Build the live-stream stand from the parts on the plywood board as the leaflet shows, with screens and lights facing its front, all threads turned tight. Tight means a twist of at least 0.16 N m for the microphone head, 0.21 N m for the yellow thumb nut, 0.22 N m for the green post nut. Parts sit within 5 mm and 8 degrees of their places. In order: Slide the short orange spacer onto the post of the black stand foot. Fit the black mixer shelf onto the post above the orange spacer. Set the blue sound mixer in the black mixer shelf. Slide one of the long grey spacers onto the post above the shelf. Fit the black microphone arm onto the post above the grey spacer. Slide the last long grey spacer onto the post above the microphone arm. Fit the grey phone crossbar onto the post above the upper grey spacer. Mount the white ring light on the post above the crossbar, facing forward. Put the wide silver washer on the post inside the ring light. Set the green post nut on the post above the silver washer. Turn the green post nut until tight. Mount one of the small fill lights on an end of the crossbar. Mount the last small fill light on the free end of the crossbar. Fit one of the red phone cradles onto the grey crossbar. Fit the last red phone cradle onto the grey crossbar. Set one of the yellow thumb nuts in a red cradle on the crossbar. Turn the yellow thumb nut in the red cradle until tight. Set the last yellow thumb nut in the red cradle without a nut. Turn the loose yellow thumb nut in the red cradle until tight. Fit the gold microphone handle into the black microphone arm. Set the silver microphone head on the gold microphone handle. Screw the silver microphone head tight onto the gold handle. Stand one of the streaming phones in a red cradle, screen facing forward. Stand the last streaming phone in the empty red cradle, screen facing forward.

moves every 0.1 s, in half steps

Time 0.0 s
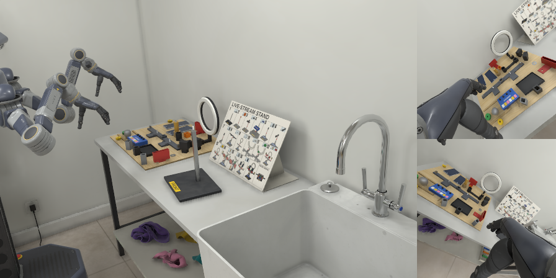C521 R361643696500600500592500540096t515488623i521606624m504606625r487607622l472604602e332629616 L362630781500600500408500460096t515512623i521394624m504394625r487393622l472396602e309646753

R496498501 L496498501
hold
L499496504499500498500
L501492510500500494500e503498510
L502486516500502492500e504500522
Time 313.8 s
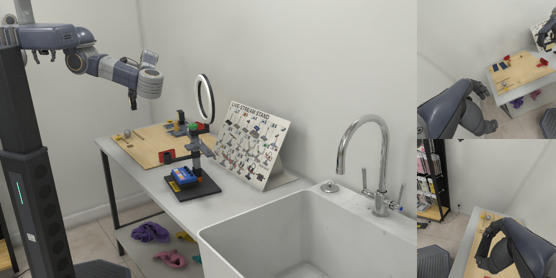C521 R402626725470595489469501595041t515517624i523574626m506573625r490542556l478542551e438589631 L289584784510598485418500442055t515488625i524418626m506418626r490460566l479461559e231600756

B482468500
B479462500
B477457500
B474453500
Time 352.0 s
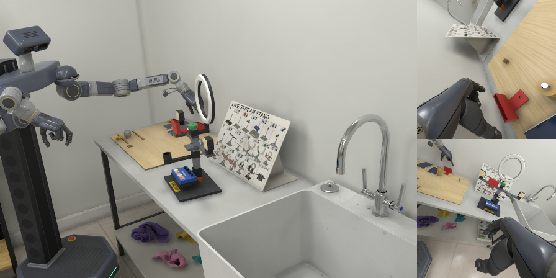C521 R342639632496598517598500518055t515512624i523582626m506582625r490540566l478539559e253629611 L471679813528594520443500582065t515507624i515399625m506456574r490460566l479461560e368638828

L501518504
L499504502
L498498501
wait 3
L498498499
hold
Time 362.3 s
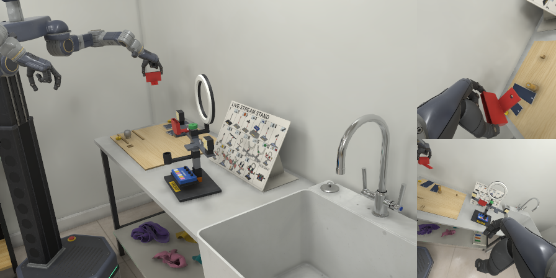C521 R343584632496598517598500518055t515512624i523582626m506582625r490540566l478539559e254574611 L416616813493594533402500479051t515497625i515407626m506455562r490457556l478458551e341570849

hold
hold
hold
hold
hold
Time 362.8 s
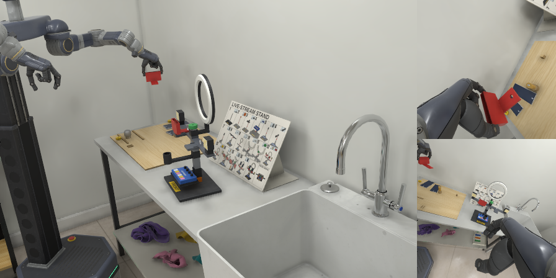C521 R343584632496598517598500518055t515512624i523582626m506582625r490540566l478539559e253574611 L416616813493594533402500479051t515497625i515407626m506455562r490457556l478458551e341570849

B501498500
B502495501
B504491503
R499500496 B505488504
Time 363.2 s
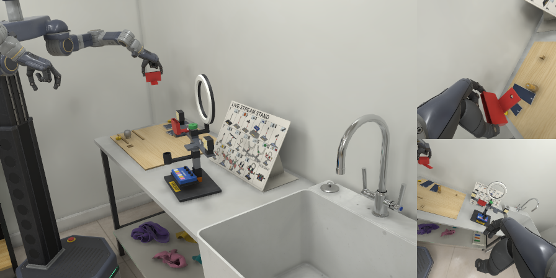C521 R343583630496599517598500519055t515512624i523582626m506582625r490540566l478539559e254574608 L416616811493594533402500478051t515497625i515407626m506455562r490457556l478458551e341570847

B507484504
B508480505
B510477506
B512473507
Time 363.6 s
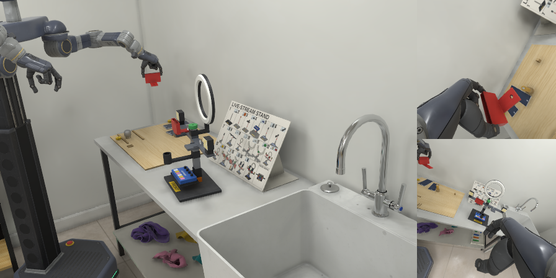C521 R347583621496598517598500520055t515512624i523582626m506582625r490540566l478539559e258574599 L416616803492594533403500477051t515497625i515407626m506455562r490457556l478458551e340570839

B513470508
B514467510
B516464510
B518460511
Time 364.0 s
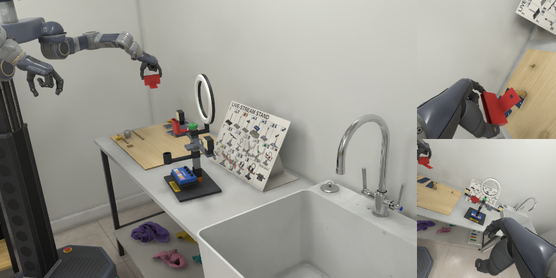C521 R353583607496598517597500523055t515512624i523582626m506582625r490540566l478539559e264574583 L417616791491594532403500474051t515497625i515407626m506455562r490457556l478458551e340570825

Lt501485500 B519457512
B520454513
B521452513
B522450514
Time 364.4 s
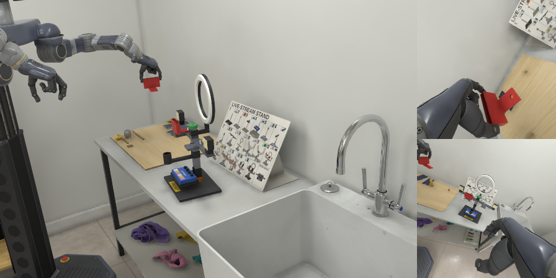C521 R362583587495598517596500527055t515512624i523582626m506582625r490540566l478539559e274574560 L418616774490594532405500470051t515497625i515407626m506455562r490457556l478458551e340570806

B523447514
B524444515
B525443516
B526441516
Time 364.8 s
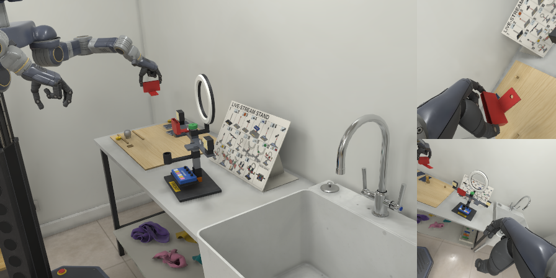C521 R373583565494598516595500532055t515512624i523582626m506582625r490540566l478539559e286574534 L421616754489594532406500466051t515497625i515407626m506455562r490457556l478458551e341570782

B527439516
L498498499 B528437517
B529436518
B529435518
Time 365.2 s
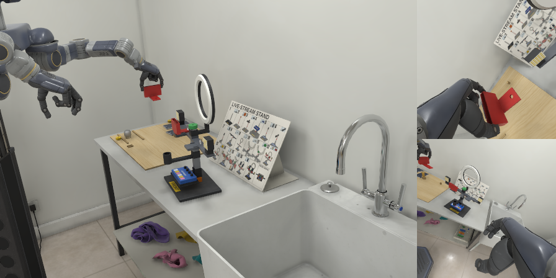C521 R387583539493598516593500537055t515512624i523582626m506582625r490540566l478539559e302574505 L425616731487594531408500461051t515497625i515407626m506455562r490457556l478458551e343570755

B529434518
B529433519
B530433519
B530432519
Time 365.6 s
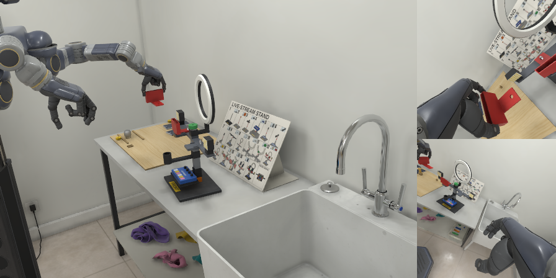C521 R403583514492598516591500542055t515512624i523582626m506582625r490540566l478539559e320574475 L430616707485594530410500455051t515497625i515407626m506455562r490457556l478458551e347570727

B530432518
B530432518
B531432519
B530432519
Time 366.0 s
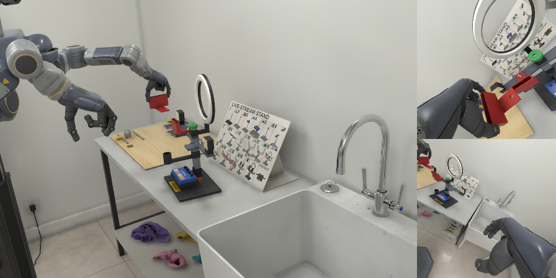C521 R422583489491598515588500547055t515512624i523582626m506582625r490540566l478539559e341574445 L437616683483594529413500450051t515497625i515407626m506455562r490457556l478458551e353570698

B530433518
B529434518
B529435518
B528437518
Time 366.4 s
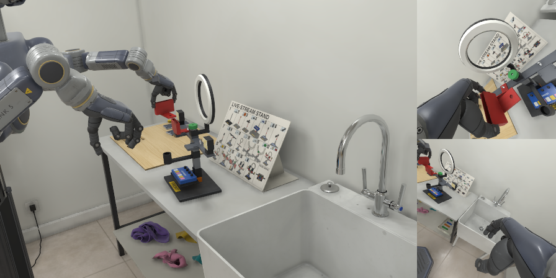C521 R441584465491598515585500552055t515512624i523582626m506582625r490540566l478539559e363574417 L445616660482594528416500446051t515497625i515407626m506455562r490457556l478458551e361570671

B528438517
B527439517
B526441516
B525443515
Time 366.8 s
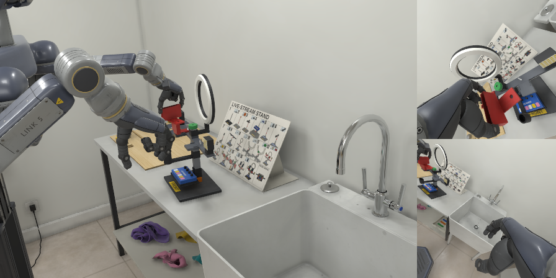C521 R460584445490598514583500556055t515512624i523582626m506582625r490540566l478539559e384574393 L454616640480594528419500441051t515497625i515407626m506455562r490457556l478458551e369570646

B524445515
B523447515
B522450514
B521452513
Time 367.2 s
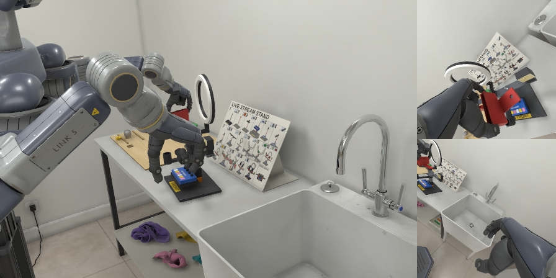C521 R476584428489598514580500560055t515512624i523582626m506582625r490540566l478539559e404574372 L462616623479594527422500438051t515497625i515407626m506455562r490457556l478458551e377570625

B520455512
B519458512
B517461511
B515464510
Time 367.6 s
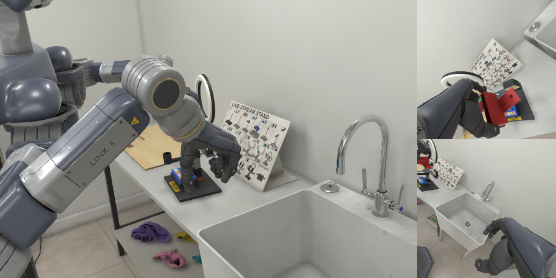C521 R490584416489598513578500563055t515512624i523582626m506582625r490540566l478539559e420574356 L469616610478594526424500435051t515497625i515407626m506455562r490457556l478458551e384570608

B514467509
B513470508
B511474507
B510478506
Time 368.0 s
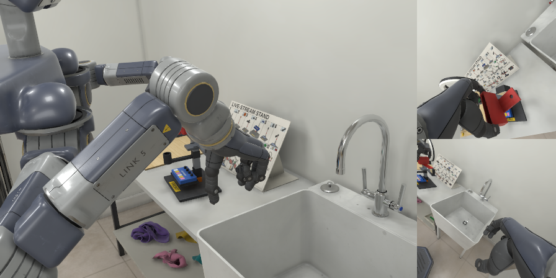C521 R500584407488598513576500565055t515512624i523582626m506582625r490540566l478539559e432574346 L474616600477594525426500433051t515497625i515407626m506455562r490457556l478458551e390570596

B508481505
B507484504
B505488503
B503492502
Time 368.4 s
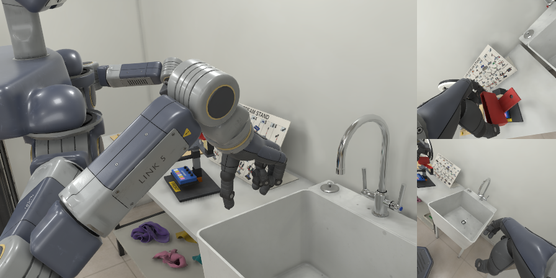C521 R505584403488598513575500566055t515512624i523582626m506582625r490540566l478539559e439574340 L477616596477594525426500432051t515497625i515407626m506455562r490457556l478458551e393570590

B502496502
hold
hold
hold
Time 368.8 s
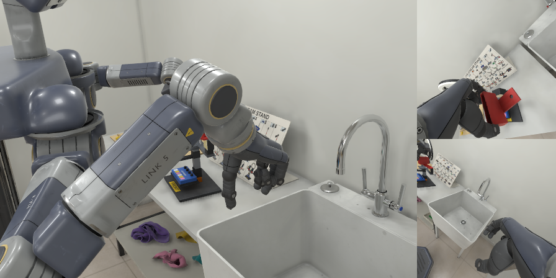C521 R505583403488598513575500566055t515512624i523582626m506582625r490540566l478539559e440574339 L477616596477594525427500432051t515497625i515407626m506455562r490457556l478458551e393570589

hold
hold
L495500512500494500500
L491502527500488500500
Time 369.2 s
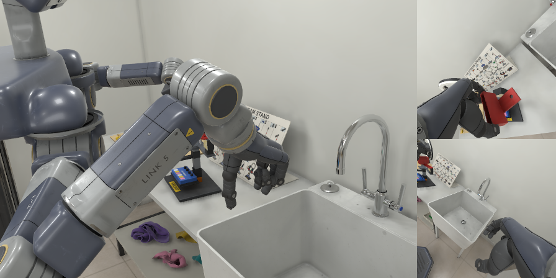C521 R505584403488598513575500566055t515512624i523582626m506582625r490540566l478539559e440574339 L476616598476594524429500430051t515497625i515407626m506455562r490457556l478458551e393570589

L488502541500480500500
L488500547500474500500
L489498549500470500500
L489498549500468500500e515496502
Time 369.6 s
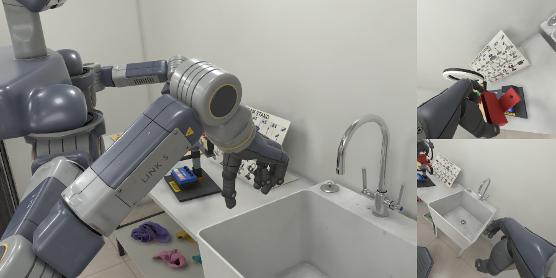C521 R505583403488598513575500566055t515512624i523582626m506582625r490540566l478539559e440574339 L474617608472594518444500417051t515497625i515407626m506455562r490457556l478458551e395571589

L488498547501466498500e521490502
L488500545502466499500
L491500542500466500500
L493498541500466500500
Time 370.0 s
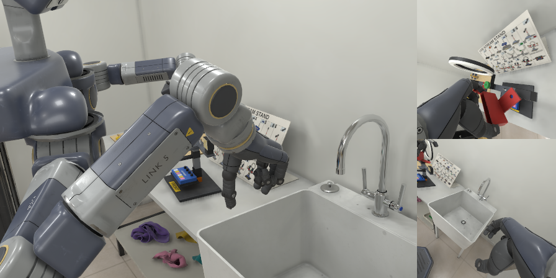C521 R505583403488598513575500566055t515512624i523582626m506582625r490540566l478539559e440574339 L472617618468594511468500405051t515497625i515407626m506455562r490457556l478458551e400570590

L492502538500470500500
L491504534502472499500
L490504532502474499500
L490506532502474499500
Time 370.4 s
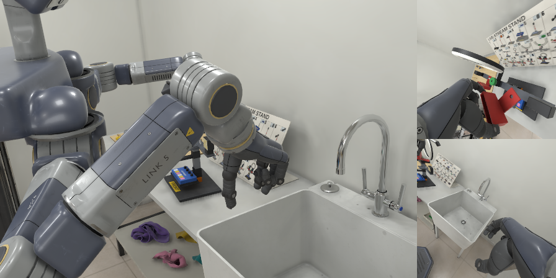C521 R505583403488598513575500566055t515512624i523582626m506582625r490540566l478539559e440574339 L470618626467594504489500401051t515497625i515407626m506455562r490457556l478458551e405571590

L492508531502474499500
L493510529500476500500e529502498
L495514526500478500500e524502497
L494516524500480500500e524504497
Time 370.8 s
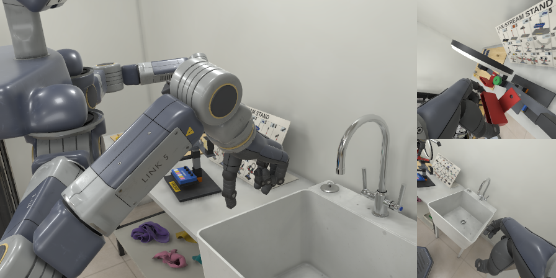C521 R505584403488598513575500566055t515512624i523582626m506582625r490540566l478539559e440574339 L469621632467594498508500400051t515497625i515407626m506455562r490457556l478458551e410571590

L493516521500482500500e524508497
L495516518502482499500e522510496
L494520516502482499500e522508496
L495524514500484500500
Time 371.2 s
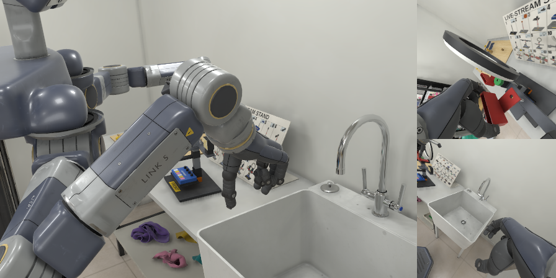C521 R505584403488598513575500566055t515512624i523582626m506582625r490540566l478539559e440574339 L469626636467594493521500402051t515497625i515407626m506455562r490457556l478458551e415573589

L495528512500484500500
L496530509502484499500
L498530507502484499500
L499528504500488500500
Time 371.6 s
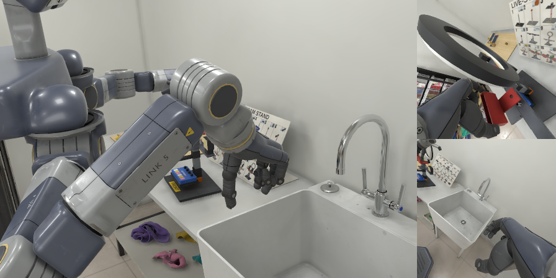C521 R505583403488598513575500566055t515512624i523582626m506582625r490540566l478539559e440574339 L468633638468594489533501406051t515497625i515407626m506455562r490457556l478458551e420577588

L498516501500494500500
hold
hold
hold
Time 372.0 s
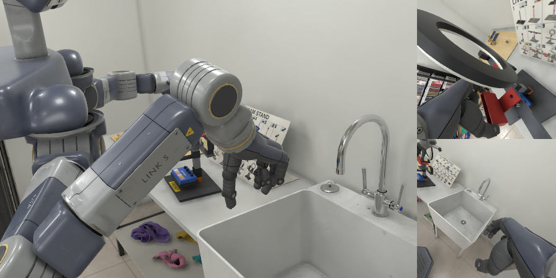C521 R505583403488598513575500566055t515512624i523582626m506582625r490540566l478539559e440574339 L468634638469594489534501406051t515497625i515407626m506455562r490457556l478458551e421578587

L493500489
L490502480501502498500
L490504480
L491508484499502498500
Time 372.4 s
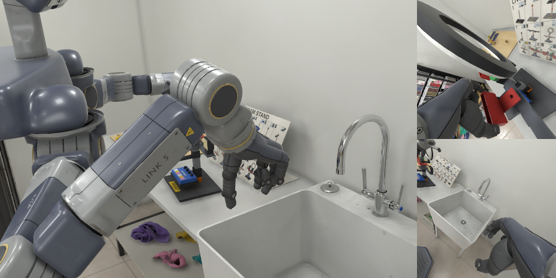C521 R505583403488598513575500566055t515512624i523582626m506582625r490540566l478539559e440574339 L467635635470595490533501406051t515497625i515407626m506455562r490457556l478458551e418579588

L495506489
L497504497
L498504499
L499504498
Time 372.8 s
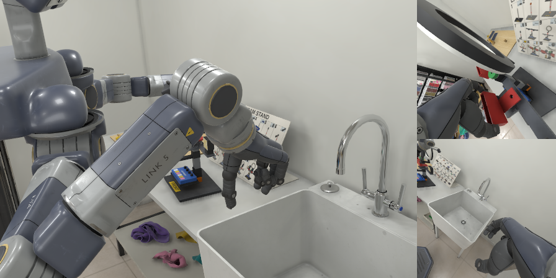C521 R505583403488598513575500566055t515512624i523582626m506582625r490540566l478539559e440574339 L467636634470595490533500406051t515497625i515407626m506455562r490457556l478458551e417580588

L500502500
hold
L496500501
L494500500
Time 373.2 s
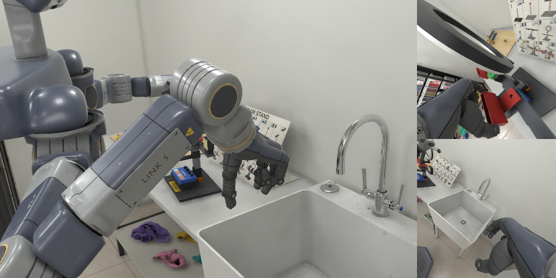C521 R505583403488598513575500566055t515512624i523582626m506582625r490540566l478539559e440574339 L467637634470595490533500406051t515497625i515407626m506455562r490457556l478458551e417580588

L495500497
L496500495
L501500496
L502500499
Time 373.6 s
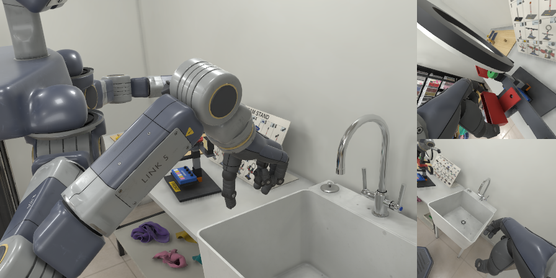C521 R505583403488598513575500566055t515512624i523582626m506582625r490540566l478539559e440574339 L467637634470595490533500406051t515497625i515407626m506455562r490457556l478458551e416581588

L500504500
L498508499
L496510499
L496510501
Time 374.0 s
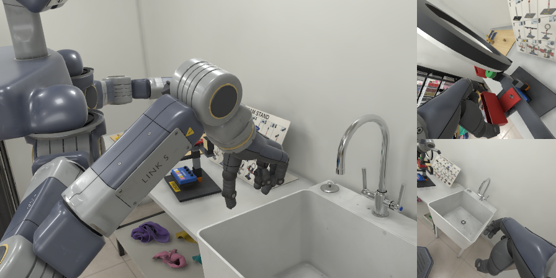C521 R505583403488598513575500566055t515512624i523582626m506582625r490540566l478539559e440574339 L467639634470595490533500406051t515497625i515407626m506455562r490457556l478458551e417582587

L498510501
L499510498e504498499
hold
hold
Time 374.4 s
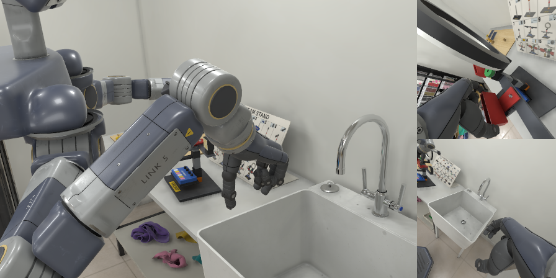C521 R505583403488598513575500566055t515512624i523582626m506582625r490540566l478539559e440574339 L467641634470595490533501406051t514497624i515407626m506455562r490457556l478458551e417582587

hold
L500494500
L498482501
L498470501
L498464499
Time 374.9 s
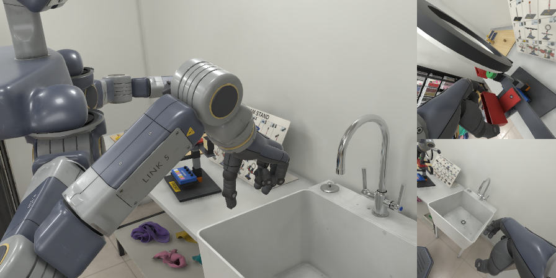C521 R506583404488598513575501566055t515512624i523582626m506582625r490540566l478539559e440574339 L467637634470595490533500406051t515497624i515407626m506455562r490457556l478458551e417580588

L495466497
L498474499
L498486499
hold
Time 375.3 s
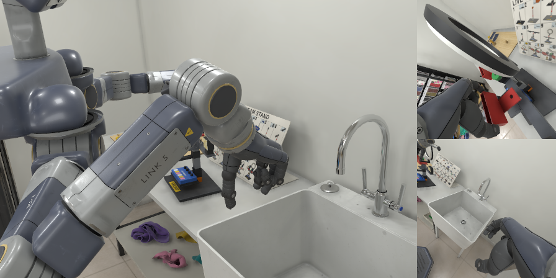C521 R505583403488598513575500566055t515512624i523582626m506582625r490540566l478539559e440574339 L467632634470595490533500406051t515497624i515407626m506455562r490457556l478458551e416578588

hold
hold
L499504498
L499512498
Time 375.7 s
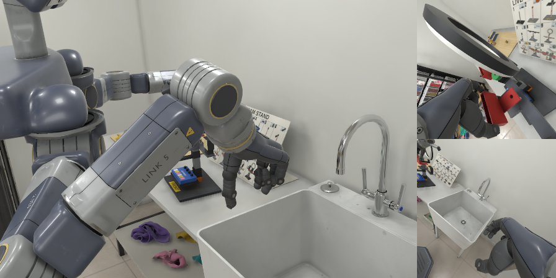C521 R505583403488598513575500566055t515512624i523582626m506582625r490540566l478539559e440574339 L467633634470595490533500406051t515497624i515407626m506455562r490457556l478458551e416578588

L499514498500498500500
L498512501
L498508501
L498504499
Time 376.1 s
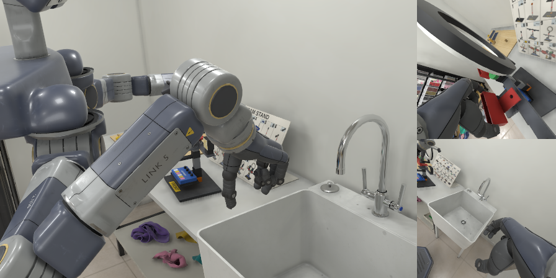C521 R505583403488598513575500566055t515512624i523582626m506582625r490540566l478539559e440574339 L467636634470595489534500406051t515497624i515407626m506455562r490457556l478458551e417580588

L498504499
L498504499
L500502500
L502502499
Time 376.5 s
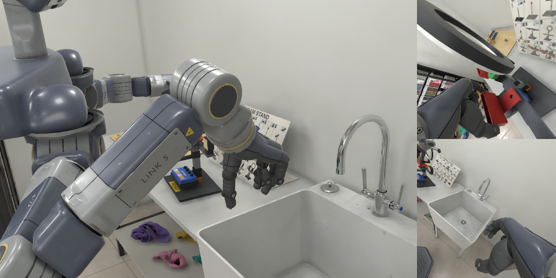C521 R505583403488598513575500566055t515512624i523582626m506582625r490540566l478539559e440574339 L467637634470595489534500406051t515497624i515407626m506455562r490457556l478458551e417580588

L498500501
L494500500
L495500497
L496500495
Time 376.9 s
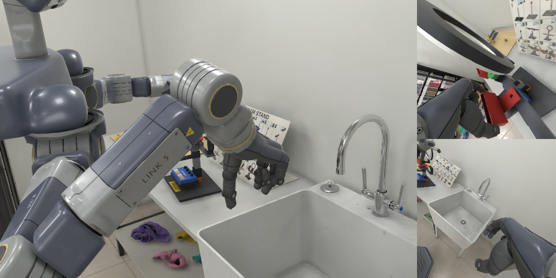C521 R505583403488598513575500566055t515512624i523582626m506582625r490540566l478539559e440574339 L467637634470595489534500406051t515497624i515407626m506455562r490457556l478458551e417581588

L499500496
L501500498
L500504500
L498508501
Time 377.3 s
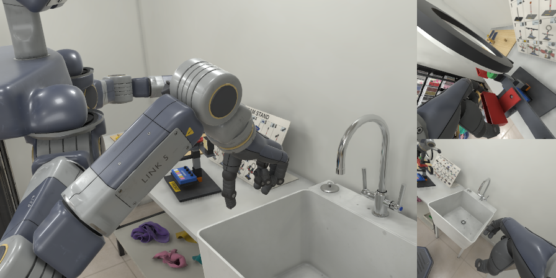C521 R505583403488598513575500566055t515512624i523582626m506582625r490540566l478539559e440574339 L467638634470595489534500406051t515497624i515407626m506455562r490457556l478458551e417581588

L498510499
L498510499
L498510499e502498499
L498510499
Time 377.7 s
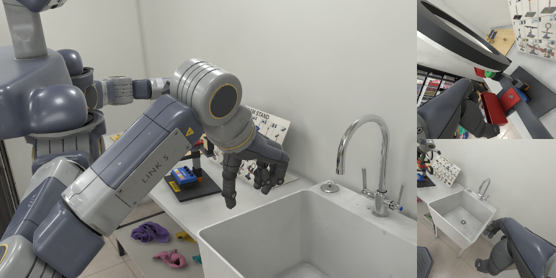C521 R505583403488598513575500566055t515512624i523582626m506582625r490540566l478539559e440574339 L467640634470595489534500406051t515497624i515407626m506455562r490457556l478458551e418582587

hold
hold
hold
L500494500
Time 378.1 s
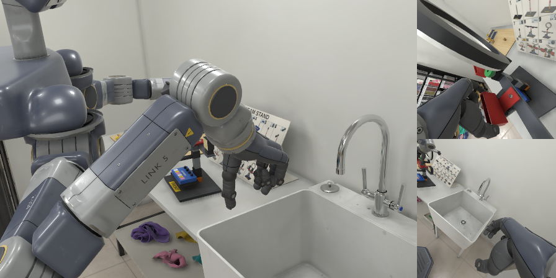C521 R505583403488598513575500566055t515512624i523582626m506582625r490540566l478539559e440574339 L467640634470595490534501406051t514497624i514407626m506455562r490457556l478458551e418582587

L498482501
L498470501
L498462499
L496466499
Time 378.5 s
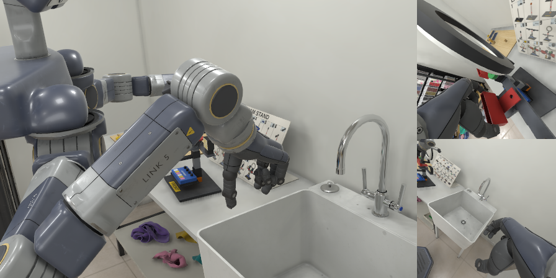C521 R506583404488598513575501566055t515512624i523582626m506582625r490540566l478539559e440574339 L467635634470595490534500406051t515497624i515407626m506455562r490457556l478458551e417579588

L498474499
L498486499
hold
hold
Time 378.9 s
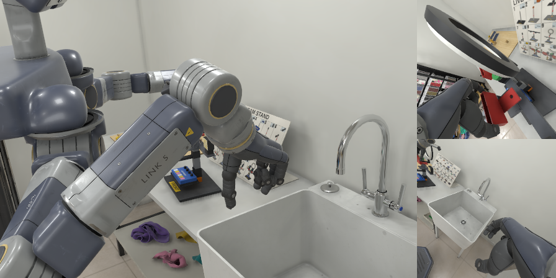C521 R505583403488598513575500566055t515512624i523582626m506582625r490540566l478539559e440574339 L467632634470595489534500406051t515497624i515407626m506455562r490457556l478458551e417578588

hold
L498506499
L498512499
L498516499
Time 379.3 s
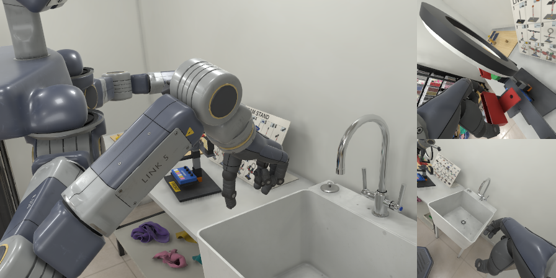C521 R505583403488598513575500566055t515512624i523582626m506582625r490540566l478539559e440574339 L467633634470595489534500406051t515497624i515407626m506455562r490457556l478458551e417579588

L498514499
L498508499
L498504499
L498504499
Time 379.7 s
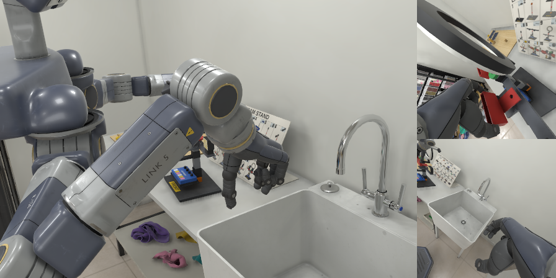C521 R505583403488598513575500566055t515512624i523582626m506582625r490540566l478539559e440574339 L467636634470595489534500406051t515497624i515407626m506455562r490457556l478458551e417580588

L498504501
L500502500
L502500499
L498500501
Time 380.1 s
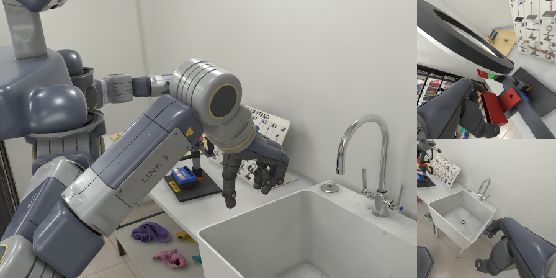C521 R505583403488598513575500566055t515512624i523582626m506582625r490540566l478539559e440574339 L467637634470595489534500406051t515497624i515407626m506455562r490457556l478458551e418580588

L494500500
L495500497
L496500495
L499500496
